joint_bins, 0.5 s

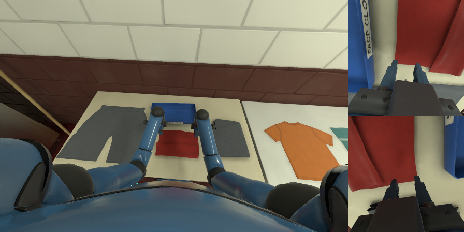R joints -13 10 96 0 -107 -77, 486 -125 877, 0 0 -100, 100 0 0, 38. L joints -12 10 96 0 -107 -78, 488 130 876, -1 0 -100, -100 0 1, 38. Torso joints 733. Base. Camera 102 5 1647, 56 4 -83, 8 -100 0

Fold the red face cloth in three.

129 128 120 128 135 127 103 128 128 121 128 135 128 104 128 128 128 128
